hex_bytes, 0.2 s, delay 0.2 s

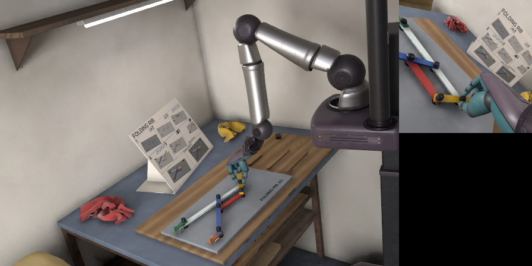R 0 841 1493, 0 100 0, -89 1 45, 5, tips 15 33 125, 15 61 126, 6 44 71, -9 40 63, -22 39 57. Base. Camera 1661, -7 38 92, 98 18 0

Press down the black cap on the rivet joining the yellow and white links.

800800800800800800DCA7FF7E18027F580F7FF800800800800800800800800800800800800
